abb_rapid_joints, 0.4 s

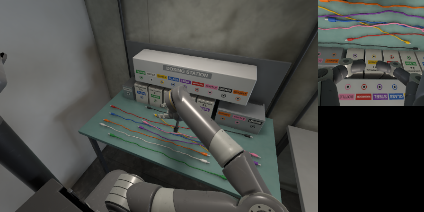R joints 81 72 121 134 -107 91 -63, 516 1 1045, 53 11 -84, -15 99 4, 20, tips 0 -23 158, 30 123 159, 0 20 160, -30 123 159. Torso joints 675. Base. Camera -73 -213 1648, 65 40 -65, 50 -86 -2
MoveAbsJ [80.8,72.0,121.2,134.0,-107.2,90.9,-63.0], vmax, fine, tool0;
g_MoveTo 19.7;
Set_thumb [0.0,-22.8,157.8];
Set_index [30.3,122.9,158.7];
Set_middle [0.0,20.1,159.9];
Set_ring [-30.3,122.9,158.6];
Set_torso [675.5];
Set_base [0.0,0.0,0.0];

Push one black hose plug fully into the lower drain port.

MoveAbsJ [81.9,75.7,112.0,123.4,-106.4,86.8,-77.8], vmax, fine, tool0;
Set_thumb [0.0,-22.7,157.9];
Set_index [30.3,126.0,156.3];
Set_middle [0.0,20.4,160.1];
Set_ring [-30.3,126.0,156.3];
Set_base [0.1,0.0,0.0];
